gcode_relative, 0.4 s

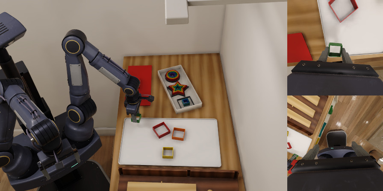R 376 7 311, 0 0 -100, 0 -100 0, 110. L 159 431 78, 1 0 -100, 69 -73 0, 41. Base. Camera 1091 3 1358, -60 31 -74, 53 84 -8

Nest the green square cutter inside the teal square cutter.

T1 G91 G1 X0.6 Y0.7 Z-0.2
T2 G91 G1 X10.3 Y95.6 Z0.9 A-0.1 B0.2 C10.0 S35.2
